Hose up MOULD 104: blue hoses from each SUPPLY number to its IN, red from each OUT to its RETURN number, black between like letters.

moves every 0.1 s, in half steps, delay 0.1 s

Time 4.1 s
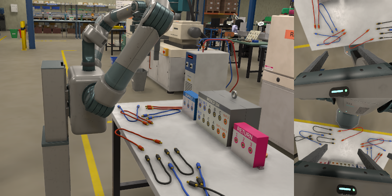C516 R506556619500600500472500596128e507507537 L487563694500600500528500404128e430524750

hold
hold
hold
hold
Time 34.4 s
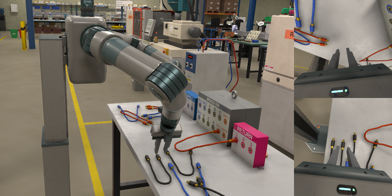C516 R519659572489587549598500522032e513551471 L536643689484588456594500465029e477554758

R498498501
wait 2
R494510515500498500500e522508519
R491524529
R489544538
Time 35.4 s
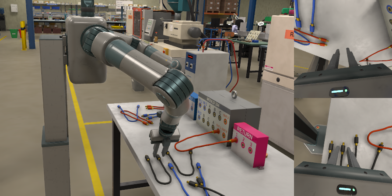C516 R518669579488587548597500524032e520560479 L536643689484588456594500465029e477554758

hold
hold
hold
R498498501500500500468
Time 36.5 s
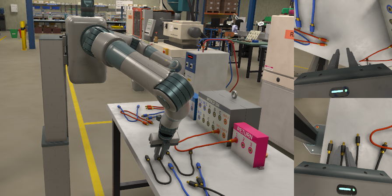C516 R517672579488587549597500524017e520561480 L536643689484588456594500465029e477554758

R505448512488502499500e515480506
R510426522478506496500e529478521
R523402542473516494500e547476537
R537386559475526495500e559476553
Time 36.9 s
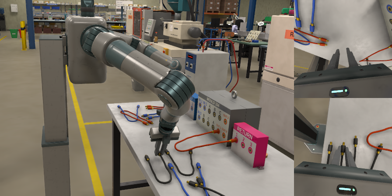C516 R519662582490590542598500522017e524557481 L536643689484588456594500465029e477554758

R548380577480540498500e569478569
R555380589487550500500e572478580
R557382598492556500500e577478594
R560384601496560499500e576470602
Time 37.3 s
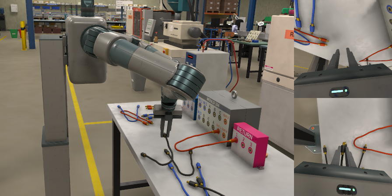C516 R528642595500595532600501498017e536553494 L536643689484588456594500465029e477554758

R560386601503560497500
R564386602514562494500
R563388604529562488500
R565392605539560480500
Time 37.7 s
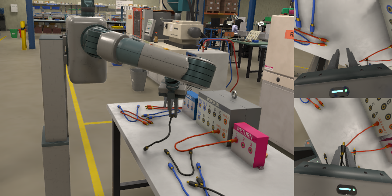C516 R539623613514593533593500462017e545549509 L536643689484588456594500465029e477554758

R566396607543560473500e530518576
R568402610543560467500e535528600
R569410612540558464500e536538623
R566420609536552463500e530542638 L499500498
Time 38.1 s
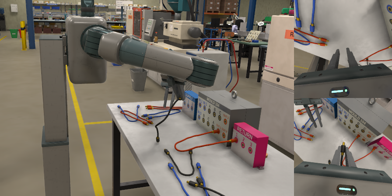C516 R552604634546577545571499429017e551553525 L536643689484588456594500465029e476554758

R557436596525542472500e524528630 L503510482498500499500
R546450578514530481500e519508612 L509522461496500501500
R532466553507518492500e511498576 L519538428491500503500
R520478531503510497500e506496543 L526552404488500505500
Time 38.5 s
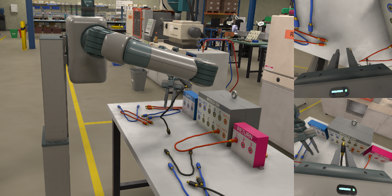C516 R561595648563565542555500417017e555556545 L537645686483587454594500465029e480557755

R511488512e503494518 L526550405489500503500
L518540424491500502500
L511522455496500501500
hold
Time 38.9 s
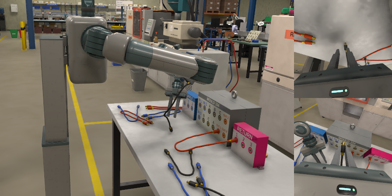C516 R563593650565565540553500415017e555555547 L541654671481584449594500465029e487565747

hold
hold
hold
hold
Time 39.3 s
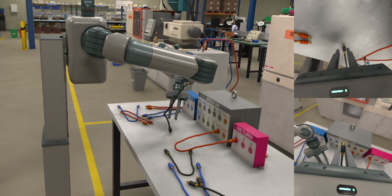C516 R563593651565565540553500415017e555555547 L542654670481584449594500465029e487565746

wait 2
R497498497 L499498498
hold
L499498496
R499498498
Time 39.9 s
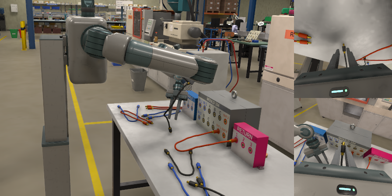C516 R563593650565565540553500415017e555555547 L542654670481584449594500465029e487565746

hold
R499498498
hold
L496502493498502499500
L492510479498504501500
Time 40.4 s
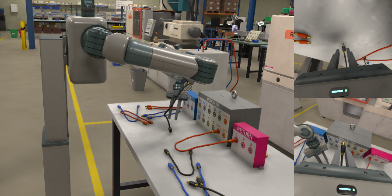C516 R563593650565565540553500415017e555555547 L542655669481584449594500465029e487566746

L488524463498506501503
L486536450498508501500
L484544447498508501500
L484546454
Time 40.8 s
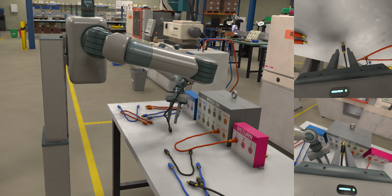C516 R563593650565565540553500415017e555555547 L540660662478582448592500461032e490570741

L485542464498502499500
R496498499 L488534476
L490522485
hold
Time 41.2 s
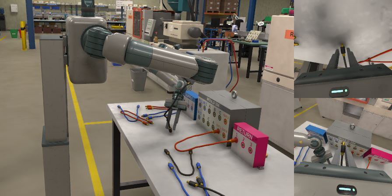C516 R563593650565565540553500415017e555555547 L538667657477582447592500460032e490575738

L497502495
hold
L498498499500500500468
L498498499
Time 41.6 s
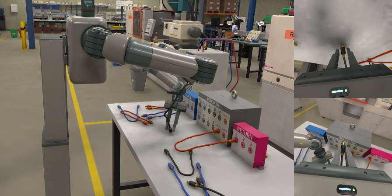C516 R563593650565565540553500415017e555555547 L538667657477582447592500460023e490575737

hold
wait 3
R501498488 L498484499
R507500475498502501500 L498468499502502499500
R517502455497504503500 L502438501510510495500
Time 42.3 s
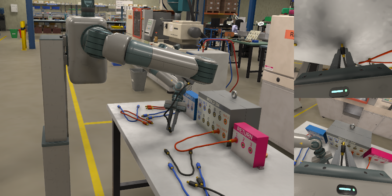C516 R564593649565565540553500415017e555555545 L538665657477582448592500460017e490574738

R525504436496504505500 L506412500520520489500
R534506414496506507500e486486406 L518390501532534482500e560392482
R541508395495508509500e479484387 L531380501543546475500
R548512387495510509500e473484381 L545384503548554466500
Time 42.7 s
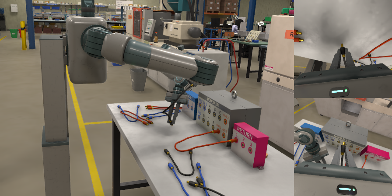C516 R568595638564568537550500414017e553554531 L540652658478590461585499448017e498558737

R548520387495510511500e467488386 L559398505549556460500
R546532401495510511500e467494407 L574424511545556455500
R542544421492512512500e474500432 L585452515541556452500
R536564448492512512500e483514466 L590490518536556450500
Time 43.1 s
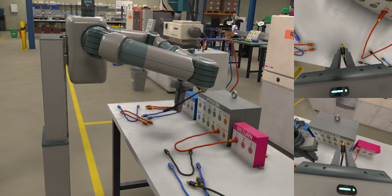C516 R577599620561573531545500411017e547552514 L551635658494600494563499423017e508539727

R531582474492512514500e493526496 L592524519532554449500
R523600499492512514500e501542523 L588560520524548453500
R518612518493514517500e507550546 L582584520516538459500
R511616533494514515500e509558561 L573602520508526473500
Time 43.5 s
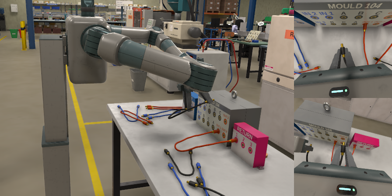C516 R583616616556580522537500407017e547558516 L569642662525596510534501406017e512541721

R510612538494512515500e507560567 L565608519503514484500
R506600537494510513500e507550562 L557594519
R504584530497508512500 L547572516
R501562523498506508500 L533542514501500498500
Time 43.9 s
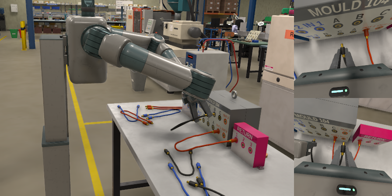C516 R585635622550585516531499405017e548567527 L580659665532594509528500404017e512552716

R499544516498504506500 L521522508
R499522510
R496508505
hold
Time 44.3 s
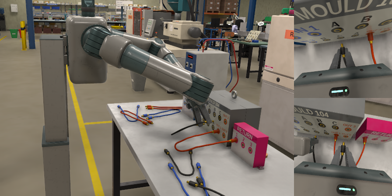C516 R586641624548586514529499404017e548570530 L583662666532594510528500404017e513554715

hold
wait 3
R498496501 L497498503
R497496503
hold
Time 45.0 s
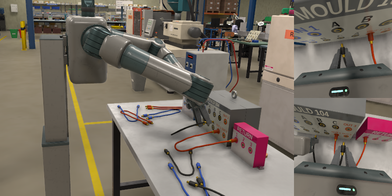C516 R585641624548586514529500404017e548570531 L583662666532594510529500404017e513554715

hold
hold
L511496505
L524496509501500498500
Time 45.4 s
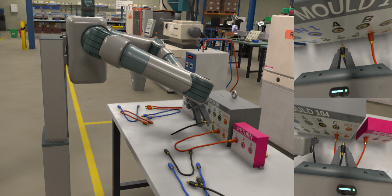C516 R585641624548586514529500404017e548570531 L583662666532594510529500404017e513554715

L528498510
L522498509
L519498506
L519496506
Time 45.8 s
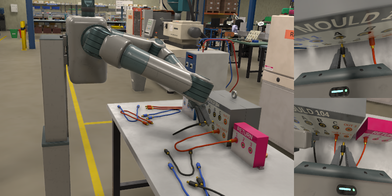C516 R585641624548586514529500404017e548570531 L589662668533594510529500404017e513555713

L523498507
L530498511501500498500
L540498514
L545498517
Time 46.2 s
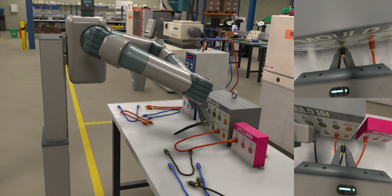C516 R585640624548586514529500404017e548570531 L591662668532594510529500404017e514556711

L547498518
hold
L524498511
L508498507
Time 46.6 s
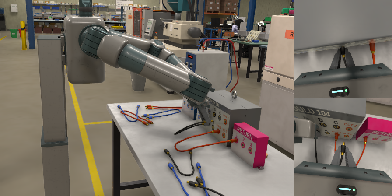C516 R584640624549586514529499404017e548570531 L592662669530595509528500404017e514557709

L499498504
L492498500
L492498500
hold
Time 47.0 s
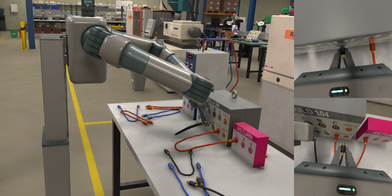C516 R586641624548587514529500404017e548570531 L592662669533594510529500404017e514556711

hold
hold
hold
hold
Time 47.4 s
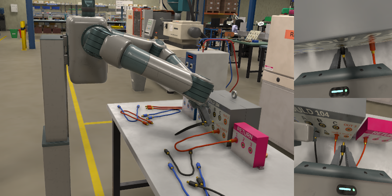C516 R586641624548586514529500404017e548570531 L592662669533594510529500404017e514556711

L496496501500500500515
R498496499502500501500 L498496501
L498486501
L496476501
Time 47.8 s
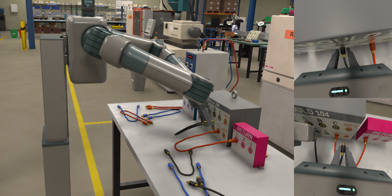C516 R585641624548586515529500404017e548570530 L592661669533594510529500404032e514555711

R498498501 L485460508
R497498503 L470452518
R497498516 L446454540
R499498531 L420468560
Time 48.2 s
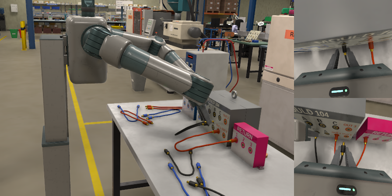C516 R586641625548586515529501404017e548570531 L586654673533594510529500404032e512550718

R506496552 L405482576
R514494567 L401492581
R521496563 L417498569
R524498547e511494553 L437500550
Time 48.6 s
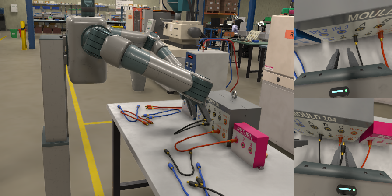C516 R588641634548587515529500404017e550571540 L572652685534594510529500404032e503546735

R522500525500500500500 L464500525
R516498509
R508498500
R502498499
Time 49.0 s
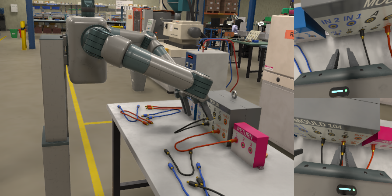C516 R591641638548587514528500404017e551570544 L568652688533594510529500404032e500546738

hold
hold
R511498505
R525498507
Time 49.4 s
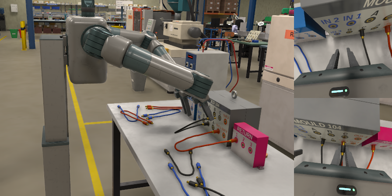C516 R593641638548587514529500404017e551570545 L568652688533594510529500404032e500546738

R529498509 L498498499
R525498507
R519498506
R515496505
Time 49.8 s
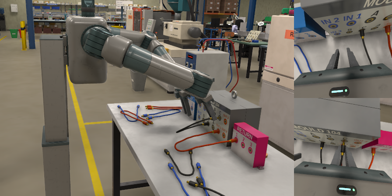C516 R597641640548587514528500404017e551570547 L568652688533594510529500404032e500546738

R510496503
hold
hold
hold
R513498506
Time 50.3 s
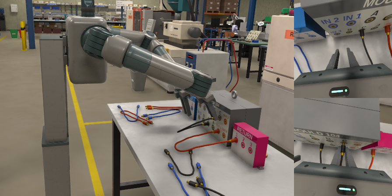C516 R598641640548587514528500404017e551570547 L568652688533594510529500404032e500546738

R526498510
R540498514
R545498516
R545498516
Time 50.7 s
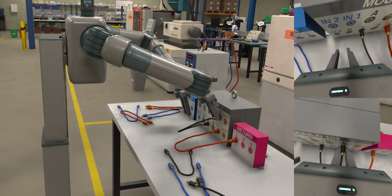C516 R600641640546588513528500404017e551569550 L568652688533594510529500404032e500546738

hold
R525498507
R510498503
R498498499
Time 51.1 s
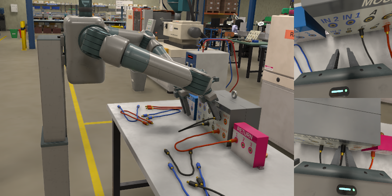C516 R601641641545588513528500404017e551569550 L567652687533594510529500404032e500546738

R492498500
R490496499
hold
hold
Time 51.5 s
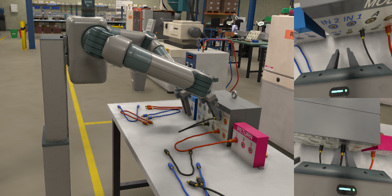C516 R601641641547587514528500404017e551570548 L569653688533594510529500404032e500546738

hold
hold
hold
R494498500500500500515
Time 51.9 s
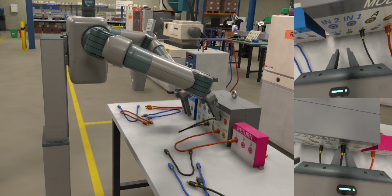C516 R601641641548587514528500404017e551570548 L568653688533594510529500404032e500545739

R496496501
R498486499
R497474497 L497498497
R483460489500492500500e506474479 L490496485499492504500
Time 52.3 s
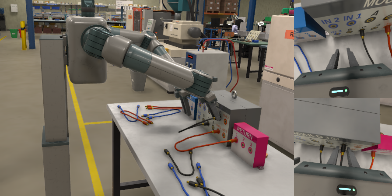C516 R600640641548587514528500404032e551569548 L568652688533594510529500404032e500545738

R462450474500480500500e505468449 L477490466495484509500
R431456450500460500500e497466405 L456482437492468519500
R401472427500442500500e482474370 L437476408488454526500
R383494409500428500500e467476344 L425470388482442532500
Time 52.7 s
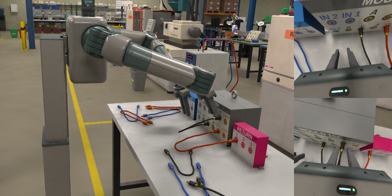C516 R593633636545587521542500409032e551564534 L564651682525596510540499408032e503545734

R373512400500420500500e453478336 L417468378478438533497
R371532401499416502500e443480346 L413468376474436532500e525512459
R371546406499416502497e438480358 L412470376470436531500e517518472
R373558408501418502500e438480379 L413468378467434528500
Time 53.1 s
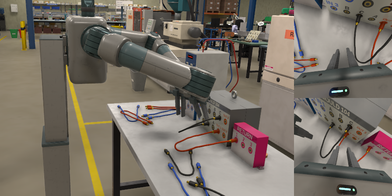C516 R573635619532587539578499438031e542560507 L550646661504600503571499429029e508546727

R375566409501418502500e441478397 L415468379465436525500
R377570409501420502500e448476416 L416468381465438521500
R379572410500420500500e457478435 L420472389464442516500
R382570411500424500500e466480452 L436476412470452510500
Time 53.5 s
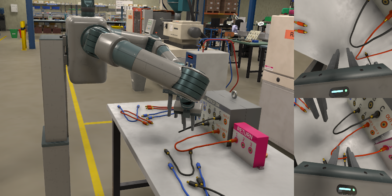C516 R552647603509587549598500482029e532556491 L536640639493598482592500461029e507552727

R391564418500428500500 L454484438477464506500
R413550435499442502500 L474488467
R436536454499458502500 L486496485493492502500
R462520474499476502500 L497498497498498501500
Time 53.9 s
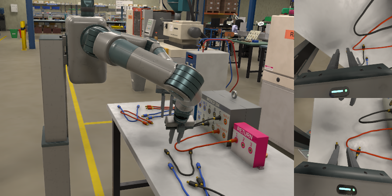C516 R534657590490586549598500521029e528554485 L528638629494595469598499480029e505555728

hold
R492502500500496500500 L498498501
hold
hold
